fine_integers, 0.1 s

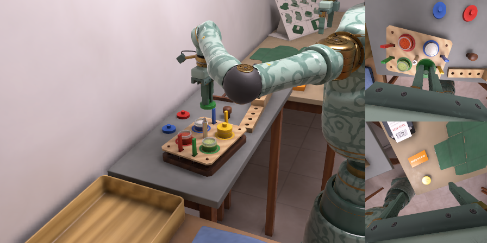R 382 -400 224, 0 0 -100, 14 -99 0, 110. L 400 388 169, 1 0 -100, 14 -99 0, 13. Base. Camera -338 1256 705, 62 -63 -47, -73 -68 -5
38242,-40024,22400,31294,2256,-6,11000,40045,38773,16908,-31334,-2224,-144,1350,0,0,0

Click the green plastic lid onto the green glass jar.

38249,-40028,22400,31283,2256,-4,11000,36451,42792,17096,-31302,-2230,-38,664,-3,1,2
